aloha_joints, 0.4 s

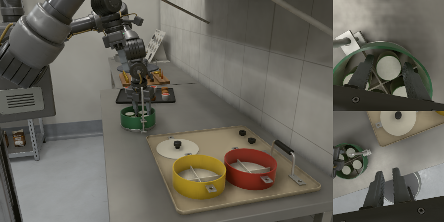R joints 141 17 -98 135 -69 29 46, 373 -121 293, 23 -7 -97, -28 -96 0, 16. L joints 106 1 -120 104 -66 3 56, 487 73 44, 12 13 -98, 72 -70 0, 49. Torso joints 727. Base. Camera 133 -1055 484, 36 87 -35, 92 -38 0
[1.856, 0.016, -2.096, 1.820, -1.150, 0.060, 0.984, 0.45, 2.453, 0.289, -1.712, 2.357, -1.210, 0.498, 0.799, 0.14, 0.727, 0.000, 0.000, 0.000]

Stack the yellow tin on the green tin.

[1.920, 0.020, -2.080, 1.841, -1.153, 0.117, 0.994, 0.45, 2.419, 0.331, -1.751, 2.376, -1.227, 0.433, 0.747, 0.14, 0.727, 0.000, 0.000, -0.001]
